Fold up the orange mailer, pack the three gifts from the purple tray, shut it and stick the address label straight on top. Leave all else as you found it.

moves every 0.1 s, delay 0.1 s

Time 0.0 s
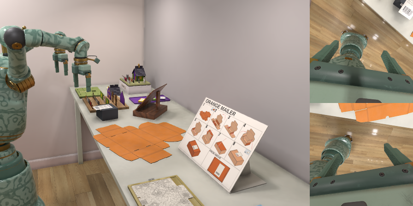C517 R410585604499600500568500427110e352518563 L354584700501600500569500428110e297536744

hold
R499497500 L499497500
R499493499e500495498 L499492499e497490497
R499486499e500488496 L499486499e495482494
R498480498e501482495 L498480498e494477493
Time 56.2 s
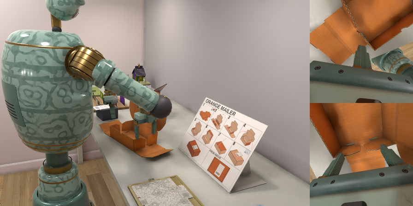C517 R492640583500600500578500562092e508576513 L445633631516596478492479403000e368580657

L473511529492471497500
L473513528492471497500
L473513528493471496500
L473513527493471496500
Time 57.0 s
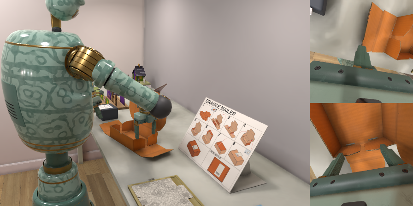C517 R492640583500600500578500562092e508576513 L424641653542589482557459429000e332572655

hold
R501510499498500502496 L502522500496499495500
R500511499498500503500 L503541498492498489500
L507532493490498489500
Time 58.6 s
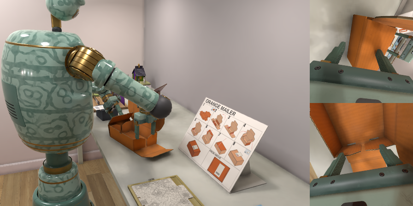C517 R491640583499600499578501562088e508576513 L457637634550569447544427447078e356585653

L524507483510495502500
L512508487516492502500
L505510494520492504493
L502510499522493505500
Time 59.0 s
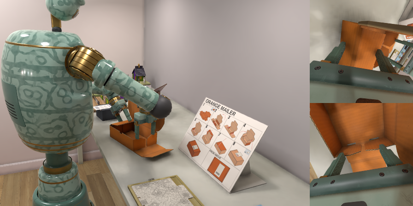C517 R491640583499600499578501562088e508576513 L466640628549579462550439438077e367587651

L500509501522493504490e504508492
L499509502521494503500
L499507501520495502490
L497507503520496502500
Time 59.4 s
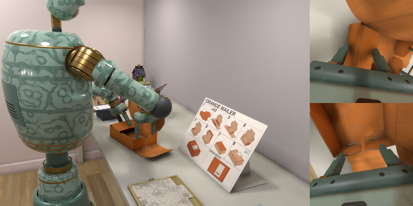C517 R492640583499600499578502562088e508576513 L465643629547588494559464428052e369590648

L498506502520497502490
L497506504519497501500
L497505503518498500490
L496505504517499500500
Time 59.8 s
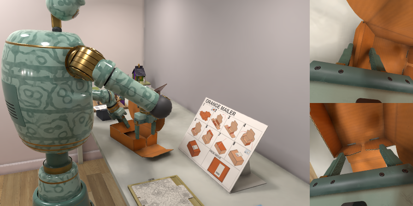C517 R492640583499600499578502562088e508576513 L464645630546586523563486424032e371594643

L496504503515499499490
L497504503510500499500
L499504501504500500490
L498507503501500500490
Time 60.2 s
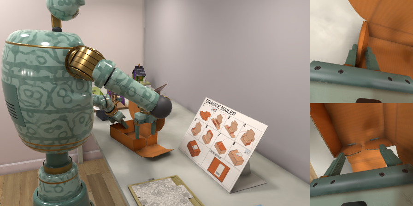C517 R492640583499600499578502562088e508576513 L463646632548579540564500423013e371598639

L498509502499501500494
L498508502
L498508501
hold
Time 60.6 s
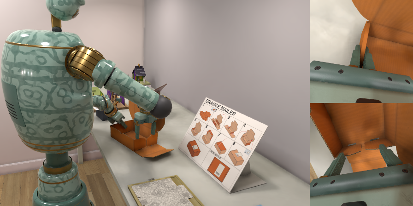C517 R492640583498600499578502562088e508576513 L463646632549578539563500422009e370597640

hold
hold
L498514501
L498520501499500501500
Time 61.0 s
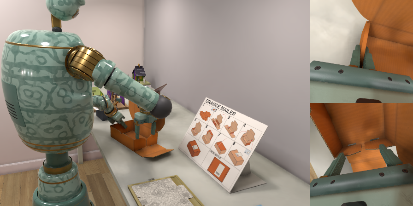C517 R492640583498600499578502562088e508576513 L463646632549578540563500422009e370597639

L498527501e501501498
L498532501e502502498
R500510500 L498531500e502503497
L498526500
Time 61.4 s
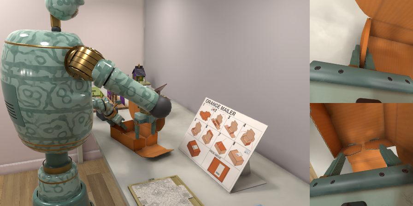C517 R492640583498600499578502562088e508576514 L463649632550576541563501422009e370597639

L498524500
L498523500496499503503
L498519500497499503500
L499511502499500502516
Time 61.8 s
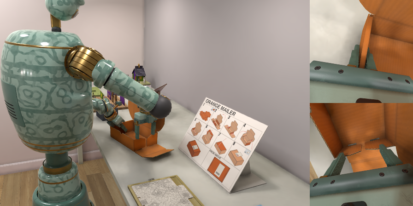C517 R491640583498600499578502562088e508576514 L462651632548579539563500422012e370598639

L500502503
L500495503
L501494502501499498500
hold
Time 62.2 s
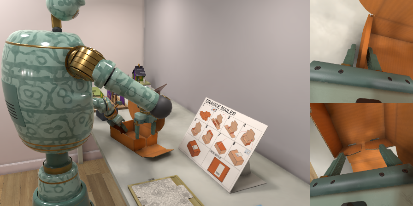C517 R492640583498600499578502562088e508576513 L462650632547579539563500422028e370598639

L500500501
hold
hold
hold
R501499499 L501504500500500500492
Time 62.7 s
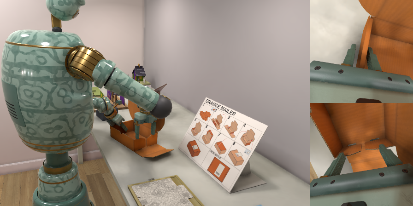C517 R492640583498600499578502562088e508576513 L462650632548579539564500423028e370598639

R502490498499502502460 L502507500
R510488493500512505460 L502507500500501500500
R518492487500523507460 L501508499
R522498483501528509460
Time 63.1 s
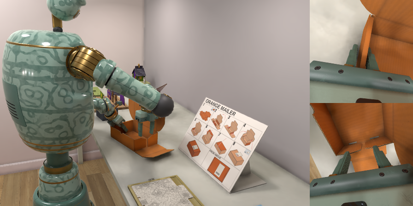C517 R493637582495600498582505557048e510574511 L463651632548579539563500423020e370598639

R523500483501529509460
R522502482501529509488
R520504482501529509500
R520506481501529509500
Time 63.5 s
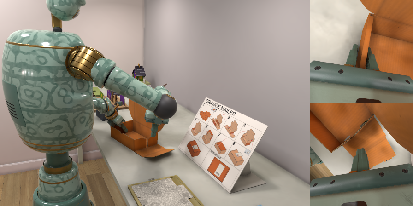C517 R502637574483598505597516517000e511572499 L463652632547580538563499422020e370598639

R519508481500529509500
R519510482501529509500
R518510482501529509500
R517510481501529509500
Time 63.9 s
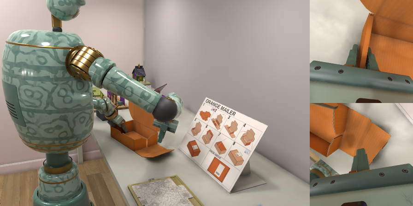C517 R511640564474595518590531470000e510570485 L463652632547580537563499422020e370598639

R517510482501529509500
R517510482501529509500
R516511484501526509500
R512522493504516509500
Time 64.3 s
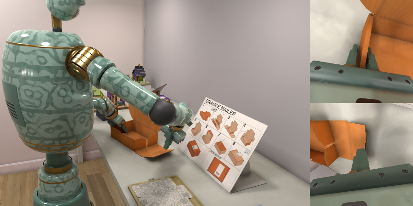C517 R517644557472591530568541439000e508569478 L463652632547580537563499422020e370598639

R508530505507506508500
R498523513509501507500
R490506516509500507500
R486485517509499507500
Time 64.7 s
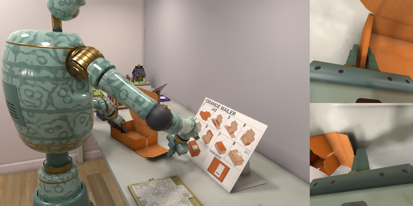C517 R520654558466584542553554434000e505575479 L463652632547580537563499422020e370598639

R486469517510499508525
R484466518510500508500
R482471520508500506540
R479477524504499504525
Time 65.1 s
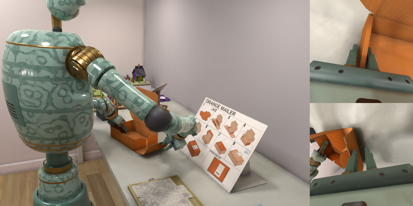C517 R514644565457573553546568443025e505575478 L463652632547580537563500422020e370598639

R478483526501500502532
R478493526
R478500527500500500503
R476506528
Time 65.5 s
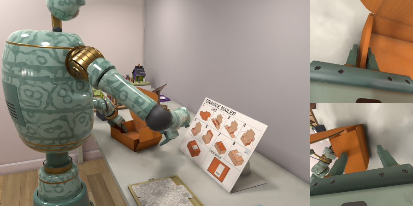C517 R506636576455570556543572446075e505576481 L463652632547580537563499422020e371598639

R475509530500500499500
R477508527499503495500
R482506521498506489500
R489507513496507484500
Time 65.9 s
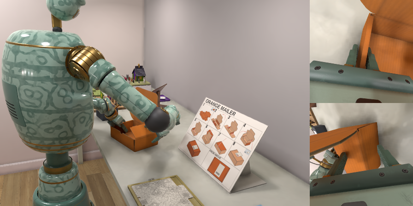C517 R496639588458571556545570444078e504580489 L463652632547580537563500422020e371598639

R494510506493508481493
R499510502492508480500
R500509500493507480490
R502509498493506480500
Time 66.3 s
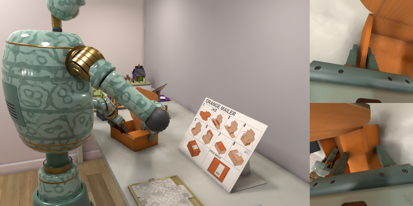C517 R493642591484584552554552434071e504581492 L463652632547580537563500422020e371598639

R501508498494505480490 L500506501
R503508497494504481500
R501506497495503481490
R503506495496503481500
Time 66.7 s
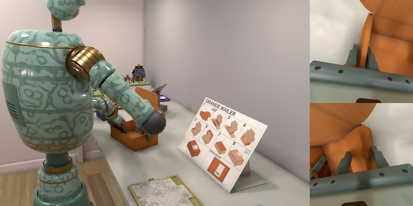C517 R493645590514588544561528426052e501586496 L463652632547580537563499422020e370598639

R502505495497502482490
R504505494497502483500
R503505495498501485490
R503504496499501490488
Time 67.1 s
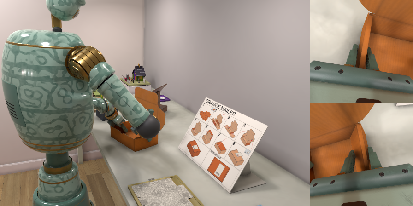C517 R494646589539583540563507423033e496592499 L463652632547580537562499422020e370598639

R502504498499500495490
R503507497499500499490
R502510497499500500493
hold
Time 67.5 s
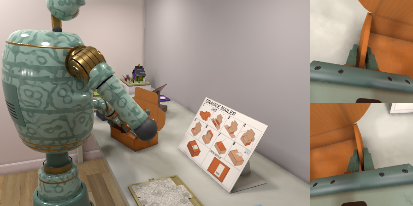C517 R496647587548578539563500422012e494593499 L463652632547580537562499422020e370597639

hold
hold
R501515498 L500492500502499499508
R501522499 L500478501e499497504
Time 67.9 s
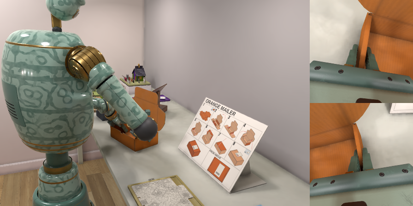C517 R496647587548578539564500423008e494593498 L463652632547580537562499422020e371598639

R501528498 L502468502
R500533498 L501467500500500500532
R500532498 L492470489496500505500
R501526497498501504503 L485473477492500510500e505504494
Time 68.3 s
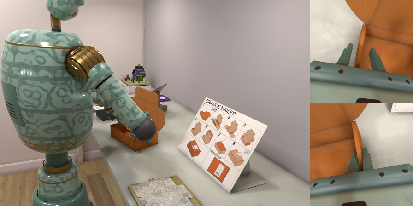C517 R496650588550576541564499423009e493594499 L462640631548579538563500422059e370596641

R501523497498501504497 L496482466490500512500e522508484
R501522497498501503503 L512496463490500513500e536510475
R502515498499500501500 L517516470489500513500
R503510498499500499516 L513533480489500513500
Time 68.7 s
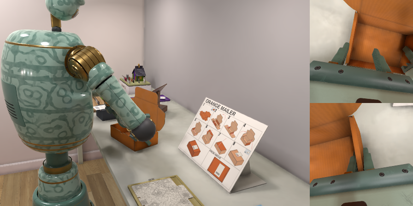C517 R495652587547579539563501423012e493594499 L460632619534590527563500422060e378599634

R504502499 L507544491489500513500
R504495499 L502545497490500512500
R504495499 L500533500494500507500
Re502498500 L499519500
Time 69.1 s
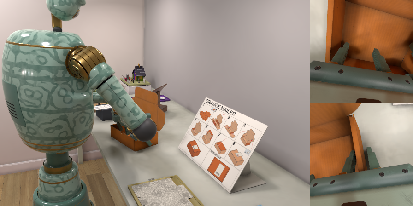C517 R496652587546580538563500423028e493594499 L463649613515598513563501422060e386600628

L499512500
L499511500
R500500500 L500508500
hold
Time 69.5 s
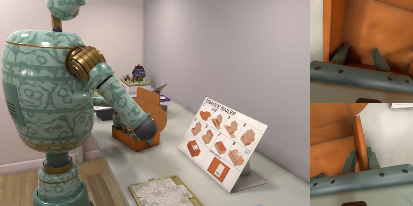C517 R496651587548579539563500423028e494593499 L463654613514598512563500422060e386601628

hold
L499508500
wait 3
R500500499
hold
hold
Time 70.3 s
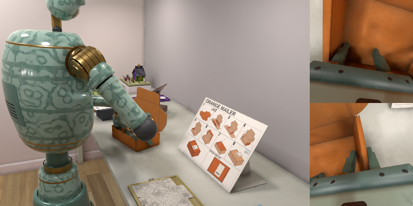C517 R496651587548579539563500423028e494593499 L463654613514598512563500422060e386601628

hold
R503494501
R505489503500501500490
R506491502500501500493
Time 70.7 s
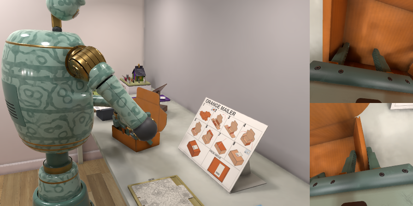C517 R496649587548579539563500422028e494593498 L463654613514598512563500422060e386601628

R505496499500500500480
R504500498
R501504499 L499508499499500500500
hold
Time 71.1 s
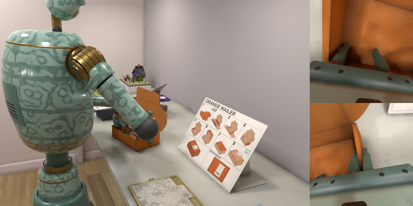C517 R498648586548579539563500422009e495592498 L464654613514598512563500422060e386601628

hold
R502511501 L499508499
R502517502
R502523502500500501500
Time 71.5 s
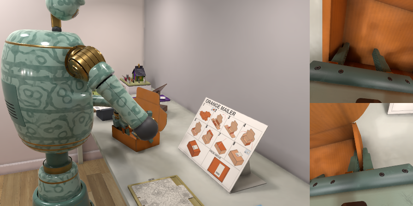C517 R498648586549578539563499422009e495592498 L464654613514598512563500422060e386600628

R502525501
R501523501
R501523501
R501521501
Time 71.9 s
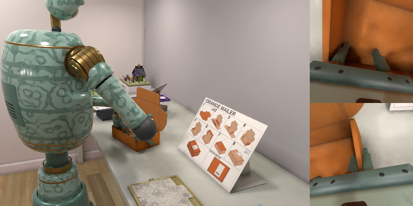C517 R499652587548578539563500423010e494593498 L464654613514598512563500422060e387600628

hold
hold
hold
R502517501501500500504
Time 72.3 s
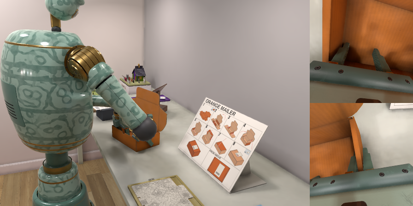C517 R499653587548579538563499423009e494593498 L463654613514598512563500422060e387600628

R502515501501500500519e500501502
R502511501
R503506502
R503499502
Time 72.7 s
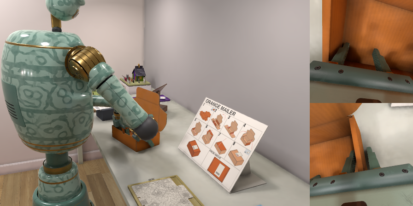C517 R498653586545581538564500423028e495593499 L464654613514598512563500422060e386601628

R503493502
R502494502
R501497500
hold
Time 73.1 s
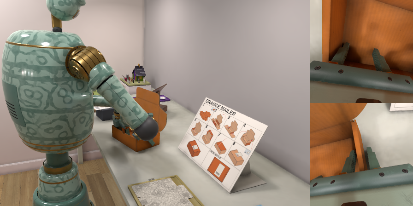C517 R499651587547579539563500423028e495593498 L464654613514598511563500422060e386601628

hold
R500479500
R500457500500500500512e509491498
R500453500e510490500
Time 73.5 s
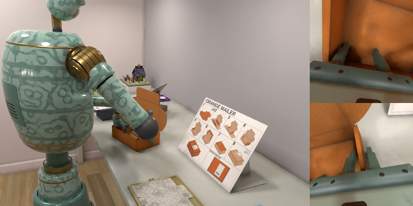C517 R499644587548579539563500423028e495592497 L464654613514598511563500422060e386601628

R502460499499498500540e510490499
R511475492498488500538e519478483
R521489484496476500500
R525496480495471500500
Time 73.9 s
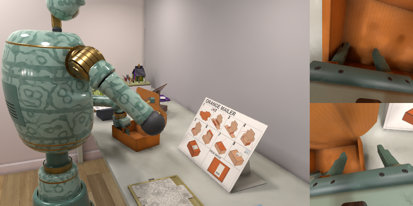C517 R502630584542580543572499431078e501586494 L464654613514598511563500422060e387601627

R524497480494470500500
R523498481494469500500
R522498482494470501500
R523497484495470501500
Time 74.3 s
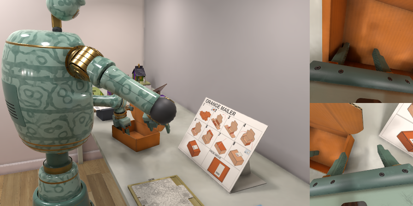C517 R511629575521584550595495469078e509568479 L464654613514598511563500422060e386601628

R524497489495470500500
R526496504495470500500
R527495521494470500500
R524495532494470500500
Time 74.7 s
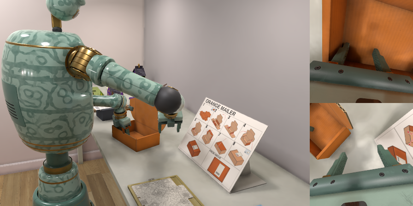C517 R522628573498588548599495513078e512558477 L464654613514598512563500422060e386601628

R520495536495470500500
R517496537495470501500
R513497536495472501500
R498505531499483501500
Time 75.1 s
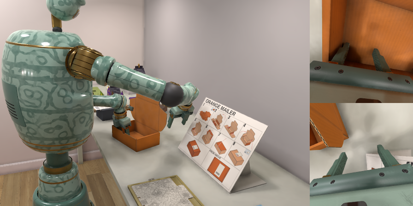C517 R531625588477591536584499555078e517560500 L464654613513598511563500422060e386601628

R483512525503494502500
R474513505506499505500
R470508488509500507500
R469504488512501510500
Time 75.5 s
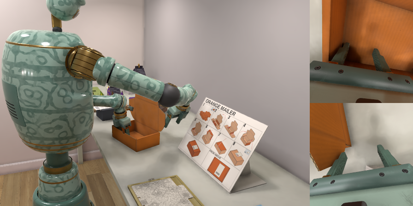C517 R524629595469587538577500564078e515564511 L464654613513598511563500422060e387601628

R470500498513500512500
R471495509513500512500
R475492515513500511500e494511495
R481490519513500512500
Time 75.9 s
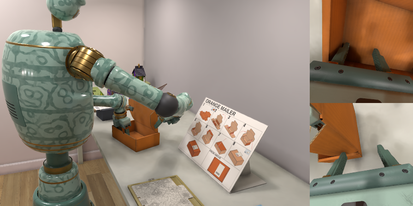C517 R511628595457573553577500563078e512570500 L463654613513598511562500422060e386601628

R487492521512500511477
R486497515507501507500
R482500508503501503460
R486501503501500501469
